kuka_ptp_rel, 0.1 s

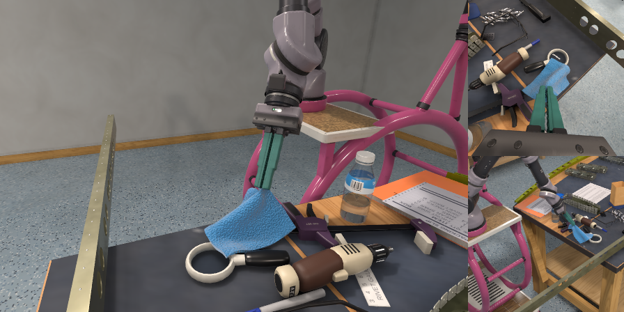R joints -42 32 12 127 -145 19 -40, 588 352 994, 41 39 -83, 69 -72 0, 3. Camera 801 745 1231, -34 -85 -39, -93 37 1

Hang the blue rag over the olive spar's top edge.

PTP_REL {A1 -5.07, A2 -2.14, A3 -5.83, A4 -0.65, A5 9.18, A6 -2.96, A7 -5.09}
GRIP(0.0)
